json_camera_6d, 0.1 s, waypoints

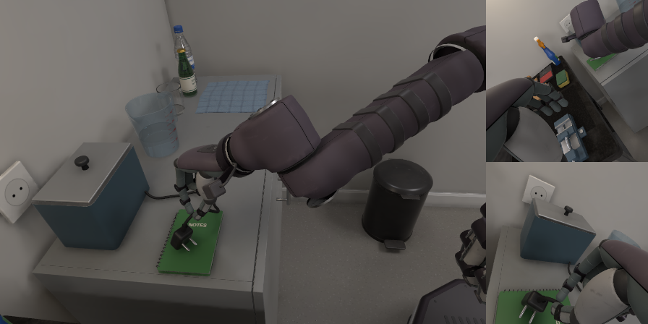R -89 85 544, -19 77 61, -77 -50 39, 0, tips 16 31 141, 16 49 142, 7 38 66, -9 36 57, -23 35 52. L 252 81 234, 9 77 63, 99 2 -16, 114, tips 15 24 137, 21 -109 141, 4 -109 141, -13 -110 136, -28 -111 118. Camera 501, -9 -77 -63
{"right": {"position": [-0.089, 0.085, 0.544], "rotation": [-0.604, 0.403, -0.687, -0.774, -0.500, 0.388], "gripper": 0.000, "thumb": [0.016, 0.031, 0.141], "index": [0.016, 0.049, 0.142], "middle": [0.007, 0.038, 0.066], "ring": [-0.009, 0.036, 0.057], "little": [-0.023, 0.035, 0.052]}, "left": {"position": [0.252, 0.081, 0.234], "rotation": [0.132, -0.636, 0.760, 0.987, 0.017, -0.158], "gripper": 0.114, "thumb": [0.015, 0.024, 0.137], "index": [0.021, -0.109, 0.141], "middle": [0.004, -0.109, 0.141], "ring": [-0.013, -0.110, 0.136], "little": [-0.028, -0.111, 0.118]}}

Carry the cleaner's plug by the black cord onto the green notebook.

{"right": {"position": [-0.077, 0.091, 0.566], "rotation": [-0.609, 0.402, -0.684, -0.771, -0.501, 0.392], "gripper": 0.000, "thumb": [0.017, 0.056, 0.133], "index": [0.019, 0.024, 0.130], "middle": [0.007, 0.038, 0.066], "ring": [-0.009, 0.036, 0.057], "little": [-0.023, 0.035, 0.051]}, "left": {"position": [0.252, 0.081, 0.234], "rotation": [0.132, -0.635, 0.761, 0.987, 0.017, -0.157], "gripper": 0.114, "thumb": [0.015, 0.024, 0.137], "index": [0.021, -0.109, 0.141], "middle": [0.004, -0.109, 0.141], "ring": [-0.013, -0.110, 0.136], "little": [-0.028, -0.111, 0.118]}}
